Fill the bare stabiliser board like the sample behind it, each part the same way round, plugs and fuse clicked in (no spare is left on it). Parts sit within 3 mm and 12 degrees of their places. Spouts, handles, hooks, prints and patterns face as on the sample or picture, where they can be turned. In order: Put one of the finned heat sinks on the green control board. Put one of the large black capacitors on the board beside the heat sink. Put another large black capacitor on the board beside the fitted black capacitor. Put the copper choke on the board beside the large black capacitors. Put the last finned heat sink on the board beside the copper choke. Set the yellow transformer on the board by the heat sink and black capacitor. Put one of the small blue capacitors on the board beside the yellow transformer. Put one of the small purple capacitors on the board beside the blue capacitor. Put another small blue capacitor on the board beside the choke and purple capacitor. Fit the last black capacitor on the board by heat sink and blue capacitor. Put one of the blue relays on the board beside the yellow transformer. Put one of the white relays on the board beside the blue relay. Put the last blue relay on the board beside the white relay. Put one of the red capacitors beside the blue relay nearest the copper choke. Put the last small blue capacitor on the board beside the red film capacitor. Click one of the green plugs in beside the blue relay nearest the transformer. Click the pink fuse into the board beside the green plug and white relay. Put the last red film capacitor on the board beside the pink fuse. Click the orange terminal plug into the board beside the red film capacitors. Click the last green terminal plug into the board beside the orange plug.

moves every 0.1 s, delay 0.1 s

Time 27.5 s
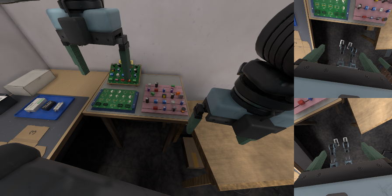C545 R542563278500600501598500479110e617522259 L473539306499600499598501479110e400505294 E512546

hold
B503501495
B511503481
B522505463
B531507447
B537508438
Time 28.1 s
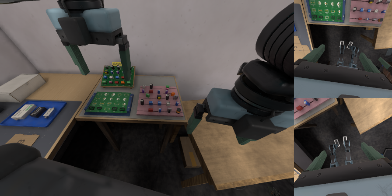C545 R542563278500600501598500479110e616522261 L473539306499600500598500479110e399505292 E513546

B538509436
B535508441
B528506451
B519504466
B508502485
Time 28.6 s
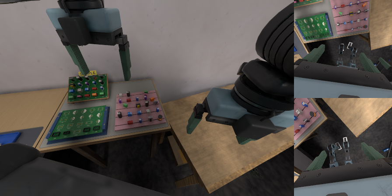C546 R542563278500600501598500479110e616522259 L473539305499600499598501479110e399505291 E512546

hold
hold
hold
hold
hold
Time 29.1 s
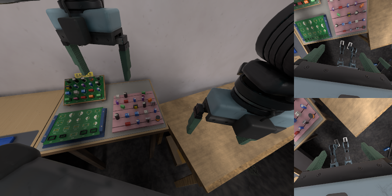C545 R542563278500600501598500479110e617522259 L473539306499600499598501479110e400505294 E513546

hold
hold
E507497
E528486
E555473
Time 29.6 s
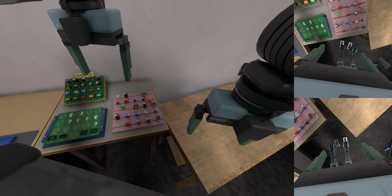C545 R543563277500600501597500478110e617522258 L474539306499600499597500478110e401505296 E513545

E573464
E570465
E547477
hold
hold
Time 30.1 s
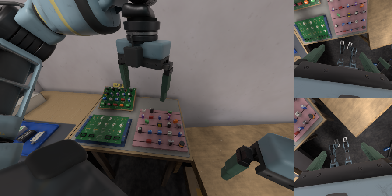C536 R555566261500600501586500449110e620525220 L498542309499600500586500449110e426508322 E531537

hold
hold
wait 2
R503500498 L501500500500501500500
R508500495 L502501500500503500460
R518500489 L506503500500506500460
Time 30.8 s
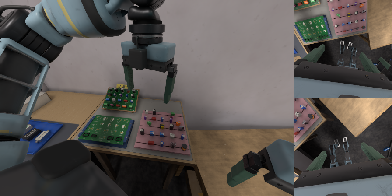C536 R557566259500600501585500448110e620526217 L500542309499600500585500447110e427509323 E532536

R527500482 L510507500500510500460
R535500477 L513513500500513500460
R538500475e515511451 L514518500500515500460
R539500475e511509449 L514522501500516500460
R538500475 L514525501501516500472
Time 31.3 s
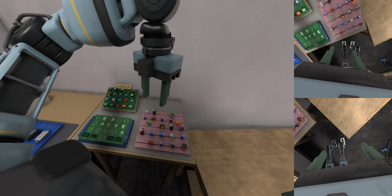C536 R573566249500600501585501448110e627531199 L505549309499600499571500430047e432511325 E532536

R538500476 L515529500501516500500
R539501475 L515532500500516500500
R540500475 L515534501500516499500
R539500476 L514536501500516499500e511517506
R536500478 L514537500500516500500e513516505
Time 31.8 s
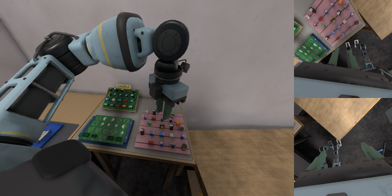C536 R594567236500600501585501448110e629538173 L513566310500600500547500412026e439520329 E532536

R531500480 L514536500500515500500e514518505
R521500486 L515536501500515500500e514519505
R512500493 L514536501500516500500e514519504
R504500498 L514534501500516499500e514519503
L514533501500516499500e514517502
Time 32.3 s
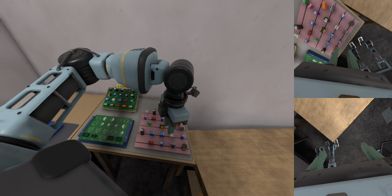C536 R606566228500600501585501448110e626542159 L521586310500600500516500401026e448531332 E532536

L514529500501516500500e514514502
R500500500 L514526500500515500500
L513522500500514500500
L511518501500512499500
L507513500500508499500
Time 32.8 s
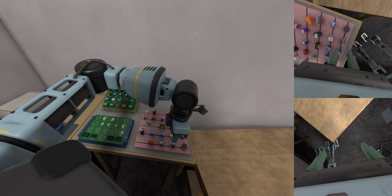C536 R606566228500600501585500448110e626542159 L528599310500600500491500400026e454537332 E532536

L504508500500504500500
hold
hold
hold
L500502501
L500506501500499500500
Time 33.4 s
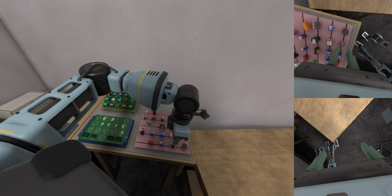C536 R606566228500600501585500448110e626542159 L529602310500600500486500401026e456540332 E532536

L500512502
L500517502
L499522500
L500524500
L500522500
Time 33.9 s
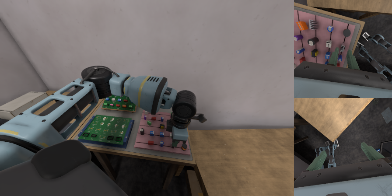C536 R606566228500600501585500448110e626542159 L529609311500600500487500401026e456544332 E532536

L500518500e504506499
L500511499
L500505500
L499502500500499500500
hold
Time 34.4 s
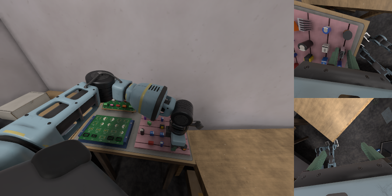C536 R606566228500600501585500448110e626542159 L529617311500600500486500401026e457548332 E532536

hold
L501500500500500500481
hold
L500500500
hold
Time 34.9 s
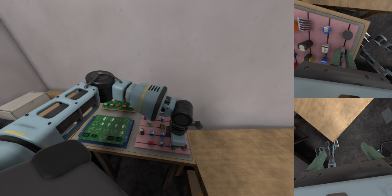C536 R606566228500600501585500448110e626542159 L530617311500600500487500401014e457548332 E532536

hold
hold
L500489500
L499476500
L497467501
L492467503
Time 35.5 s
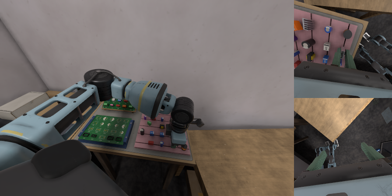C536 R606566228500600501585500448110e626542159 L529612311500600500487500401014e457546332 E532536

L481479509
L468491514e466494504
L457498518e456495503
L452500521
L450500522
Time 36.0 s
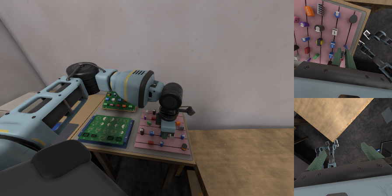C536 R606566228500600501585500448110e626542159 L517602316500600500487500401014e442540334 E532536

L449501521501501501500
L449500521
L449500522e448501486
L450500522
L450500521
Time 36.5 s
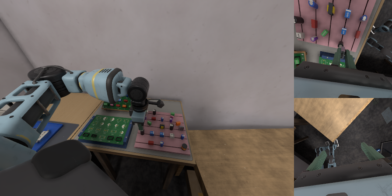C536 R606567228500600501585501448110e626542159 L490603328500600500486500401014e413543330 E532536

L449501521
L449499522
L449500521
L449500521
L449500521
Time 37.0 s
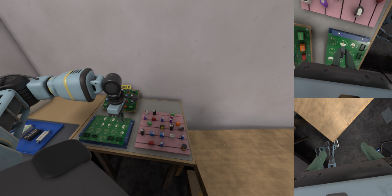C536 R607567229500600501585500448110e626542159 L463604339501600500486500401014e389546317 E532536

L449500521
L450500520
L451500520
L455500518
L462499516e489505485
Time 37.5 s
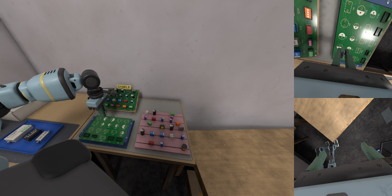C536 R607567229500600501585500448110e626542159 L434604351501600500486500401014e373549301 E532536

L475499510e494505491
L488500505e497503496
L496499502
L499500501
hold
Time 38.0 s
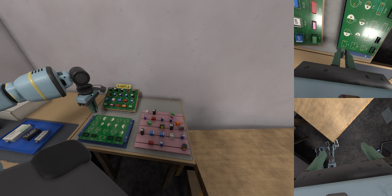C536 R606566228500600501585500448110e626542159 L424602354501600500486500401014e371549298 E532536

hold
L501502500
L501504499
L501508499
L502512498
L503514498
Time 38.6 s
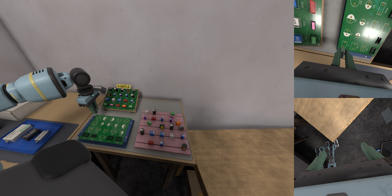C536 R606566228500600501585500448110e626542159 L425604354501600500486500401014e371549298 E532536

L503513498
L502509499
L501505499
hold
hold
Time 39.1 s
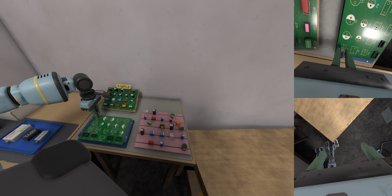C536 R606566228500600501585500448110e626542159 L426610353501600500486500401014e371549299 E532536

hold
L500501500
L500502500
L500503500
L500504500
L500505500
